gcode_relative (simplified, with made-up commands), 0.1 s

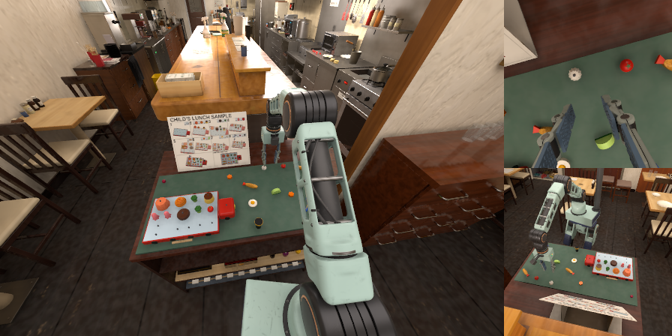R 645 103 119, -2 0 -100, 24 -97 0, 47. Base. Camera 1 142 707, 70 6 -71, 8 -100 0

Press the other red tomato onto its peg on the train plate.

G91 G1 X12.5 Y-18.4 Z-5.4 A-0.1 B-0.4 C0.0 S46.9
